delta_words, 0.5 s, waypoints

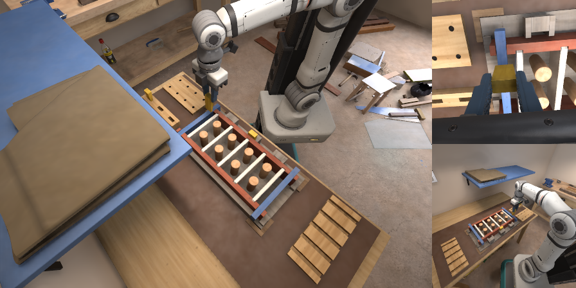R -24 510 480, -2 100 0, 69 1 -73, 29. Base. Camera 683, -1 87 49, 100 1 0

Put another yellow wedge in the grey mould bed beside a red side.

R right 76 down 20 near 20 tipnear 1 tipright 1 close 28 B499500500
